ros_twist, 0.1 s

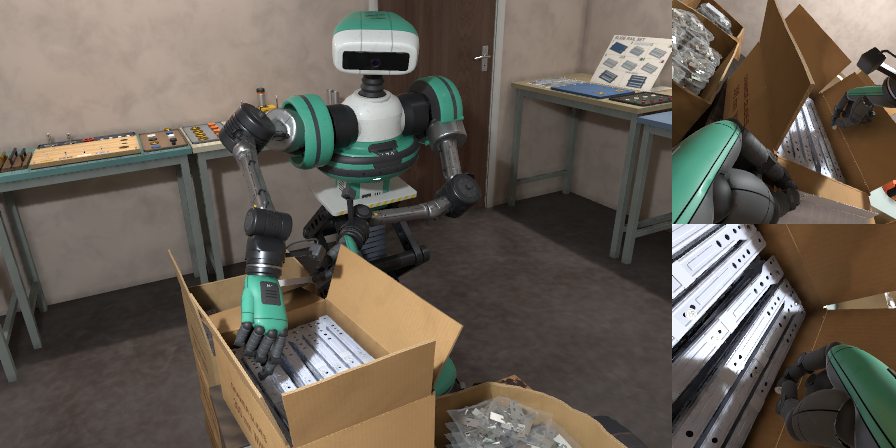R 643 -562 923, -16 -42 -89, 99 -3 -16, 0, tips 22 69 107, 21 82 126, 6 44 74, -10 41 66, -21 39 60. L 447 -361 923, 15 -97 -21, -98 -18 11, 0, tips 15 -43 124, 17 -52 125, 7 -45 63, -10 -43 56, -22 -42 51. Base. Camera 1391 -742 1483, -83 38 -40, 44 90 -5

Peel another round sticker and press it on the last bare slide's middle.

right_twist: {linear: {x: 0.000, y: 0.000, z: 0.000}, angular: {x: 0.00, y: 0.00, z: 0.00}}
right_gripper: {position: 0.000}
right_thumb: {thumb_x: 0.000, thumb_y: 0.000, thumb_z: 0.000}
right_index: {index_x: 0.000, index_y: 0.000, index_z: 0.000}
right_middle: {middle_x: 0.000, middle_y: 0.000, middle_z: 0.000}
right_ring: {ring_x: 0.000, ring_y: 0.000, ring_z: 0.000}
right_little: {little_x: 0.000, little_y: 0.000, little_z: 0.000}
left_twist: {linear: {x: 0.000, y: 0.000, z: 0.000}, angular: {x: 0.00, y: 0.00, z: 0.00}}
left_gripper: {position: 0.000}
left_thumb: {thumb_x: 0.000, thumb_y: 0.000, thumb_z: 0.000}
left_index: {index_x: 0.000, index_y: 0.000, index_z: 0.000}
left_middle: {middle_x: 0.000, middle_y: 0.000, middle_z: 0.000}
left_ring: {ring_x: 0.000, ring_y: 0.000, ring_z: 0.000}
left_little: {little_x: 0.000, little_y: 0.000, little_z: 0.000}
cmd_vel: {linear: {x: 0.000, y: 0.000}, angular: {z: 0.00}}
